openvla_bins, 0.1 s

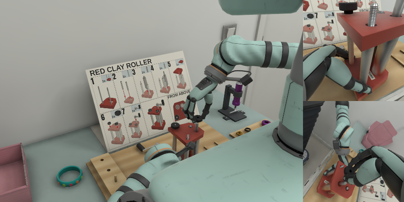R 133 46 765, 1 88 47, -92 19 -34, 19, tips 13 22 104, 18 55 105, 3 53 105. L 89 190 860, 59 49 64, 51 39 -77, 76, tips 15 5 104, 19 -82 107, 5 -85 107. Base. Camera 614, 0 -88 -48

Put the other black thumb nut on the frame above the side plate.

121 136 128 127 121 124 13 128 128 128 128 128 128 128 128 128 128 128 128 128 128 128 194 128 128 128 128 128 128 128 128 128 128 128 128
